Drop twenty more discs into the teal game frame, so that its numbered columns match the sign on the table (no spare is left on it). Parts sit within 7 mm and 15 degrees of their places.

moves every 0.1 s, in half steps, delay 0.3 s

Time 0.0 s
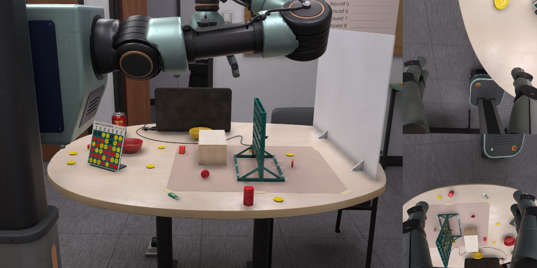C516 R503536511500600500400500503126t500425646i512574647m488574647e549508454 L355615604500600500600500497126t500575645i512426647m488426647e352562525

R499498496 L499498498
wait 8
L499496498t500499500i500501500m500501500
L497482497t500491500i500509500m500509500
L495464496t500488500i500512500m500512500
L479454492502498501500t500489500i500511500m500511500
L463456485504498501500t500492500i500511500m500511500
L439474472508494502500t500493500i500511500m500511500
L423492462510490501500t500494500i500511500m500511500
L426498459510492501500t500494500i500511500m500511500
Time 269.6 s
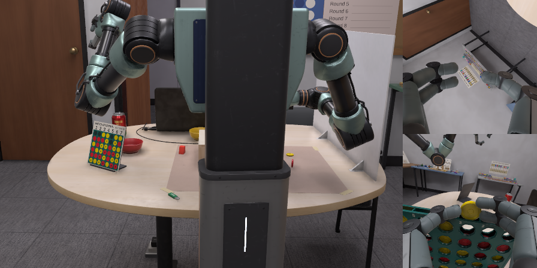C516 R554576628400500499499479598022t500479629i512516630m488521631e615586550 L397522647445542572485580442032t500525630i512476631m488476631e415564564

R501496498t500504498m500495498
R501494498t500501500m500498500
Rt500499500i500501500m500501500
R502496499t500498500i500503500m500502500
R509490498t500496500i500504500m500504500
R518486501501500496500i500506501
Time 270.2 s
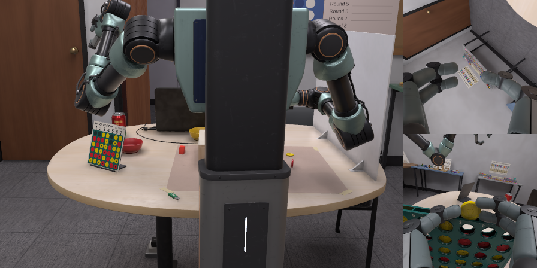C516 R554576628400500499499479598022t500479630i512516630m488521631e615586550 L397522648445542572485580442032t500525630i512476631m488476631e415564564

R529486506501502490500i500506501m500501500
R540492511501502482500
R541508518499502473500
R539520523500502465500m500500499
R537528525500504463500
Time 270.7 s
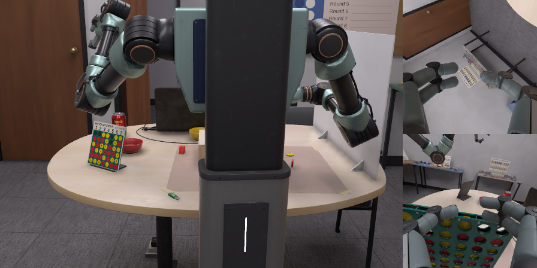C516 R558574629400505499498478598031t500475630i512522630m488524631e619584551 L397522648445542572485580442032t500525630i512476631m488476631e415564564

R537530525500506463500
R537532525496506462500
R535532524496504463500
R530534525496504463500
R528534527496504463500
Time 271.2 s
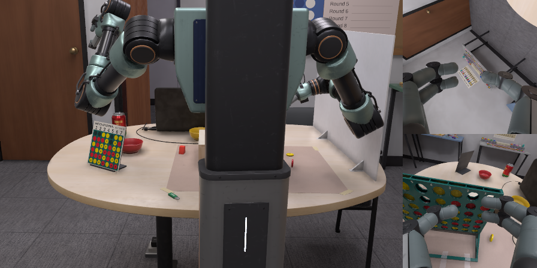C516 R569581636407536502495480598032t500475630i512524630m488524630e624578556 L397522648445542572485580442032t500525630i512476631m488476631e415564564

R526534526494506463500
R522536525494506461500
R520540524498504462500
R520544524498502462500
R520546524500502463500
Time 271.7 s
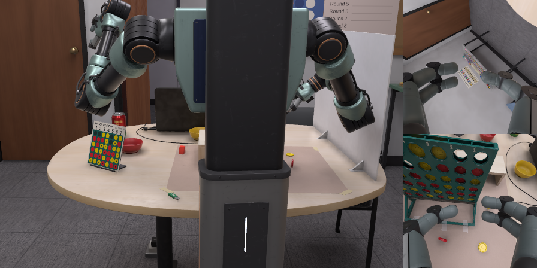C516 R577591643423564503494488599032t500475630i512524630m488524630e621576564 L397522648444542572485580442032t500525630i512476631m488476631e415564564

R520546524500502463500
R520546524501500461500
R518548524499500460500
R518546524498502462500
R518546524498502462500
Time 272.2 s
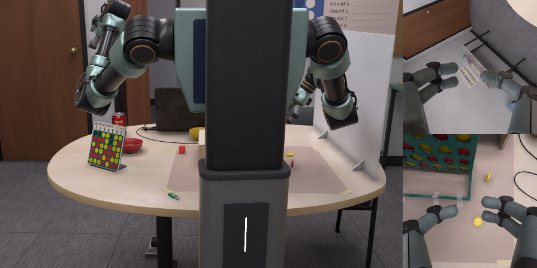C516 R583604650449586503492491599032t500475630i512524630m488524630e611577571 L397522648445542572485580442032t500525630i512476631m488476631e415564564

R519548522499502460500
R517548519498502462500
R514550516498500464500
R511550511498500470500
R507544504499500481500
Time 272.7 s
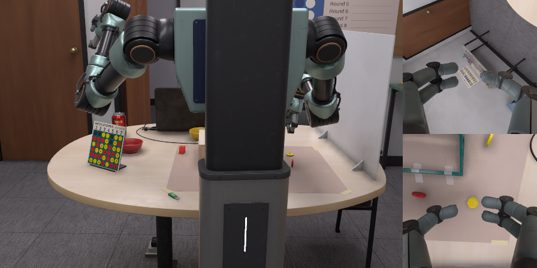C516 R589618657481598501491497600032t500475630i512524630m488524630e599577577 L397522648445542572485580442032t500525630i512476631m488476631e415564564

R504536499501500490500
R502522499
hold
R501498498
hold
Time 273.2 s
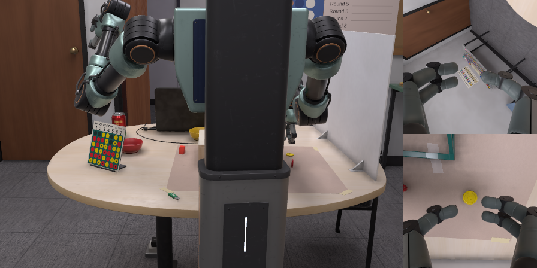C516 R591629659500600500491500600032t500475630i512524630m488524630e590577580 L397522648445542572485580442032t500525630i512476631m488476631e415564564

R501504498
R504526499500498500500
R507550498
R505556497
R503546497
R502530499
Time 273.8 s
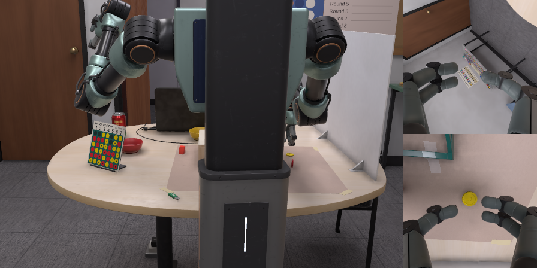C516 R591632659500600500490500600032t500475630i512524630m488524630e590577580 L397522647445542572485580442032t500525630i512476631m488476631e415564564

R501520498
hold
R501502498
hold
hold
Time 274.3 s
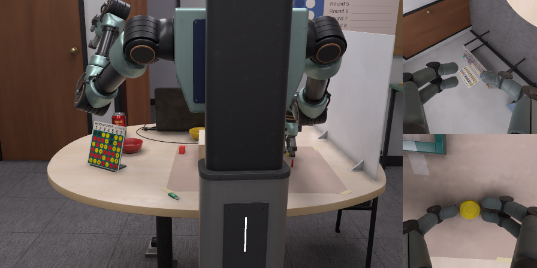C516 R592643659500600500490500599032t500475630i512524630m488524630e590577580 L397522648445542572485580442032t500525630i512476631m488476631e415564564

hold
hold
Rt500500499
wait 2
Rt500505500i500495500m500495500
hold
R502500499i500495500
Rt500498500i500501500m500499500
Rt500500499i500500499m500499499
Rt500501499i500499499m500498499
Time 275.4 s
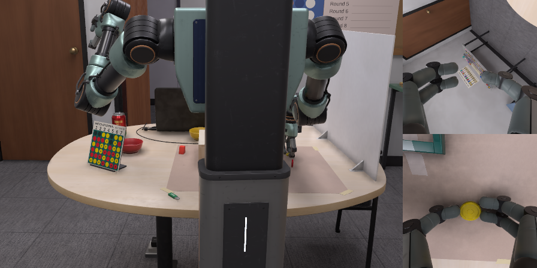C516 R592644659500600500490500599025t500478629i512520630m488521630e589577580 L397522648445542572485580442032t500525630i512476631m488476631e415564564

R501492498t500503499m500497499
R501480498i500498500
R497464495501502502500t500503499i500498500
R494446490500504508500t500503499i500498500m500496499
R489430478499504518500t500504499i500498500
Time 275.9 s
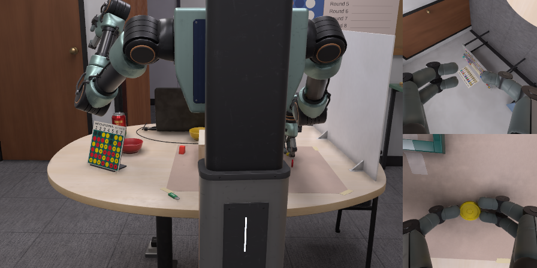C516 R593643659500600500490500599025t500478629i512519630m488521630e590577580 L397522648445542572485580442032t500525630i512476631m488476631e415564564

R483422464500506529500t500505499m500495499
R476422452500504535500t500505498i500498499
R475426447499502539500t500505498i500497499m500494498
R476428444501502542500m500493498
R478430444503502540500
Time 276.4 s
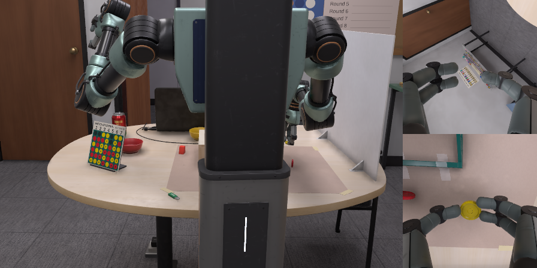C516 R589627654485599501494498600023t500479629i512517630m488521631e595579576 L397522648445542572485580442032t500525630i512476631m488476631e415564564

R476430444503500540500
R476428444503498542500
R474428443503498542500
R475432441501498540500
R474434439501496542500
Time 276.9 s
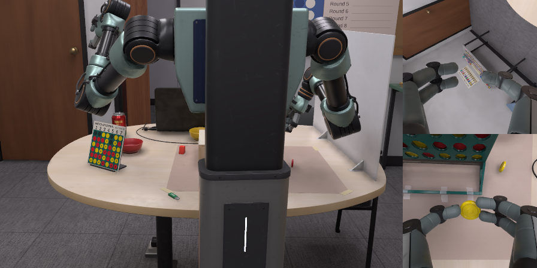C516 R582608640452588504496494600022t500479630i512516630m488520631e611582563 L397522648445542572485580442032t500525630i512476631m488476631e415564564

R475440441501496542500
R475444441501496542500
R475446441501494540500
R473448440503494540500
R473450440503496540500
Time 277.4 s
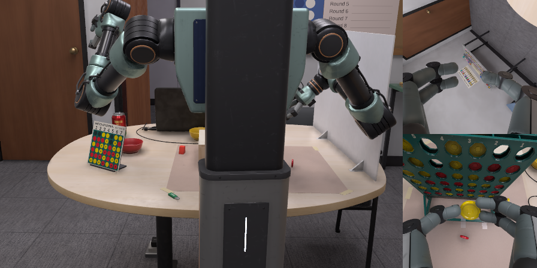C516 R574591625425566503495490599022t500479630i512516630m488520631e630576549 L397522648445542572485580442032t500525630i512476631m488476631e415564564

R473454440503496540500
R473456442505498541500
R471458442505498541500
R467462439506498539500
R463470440506500537500
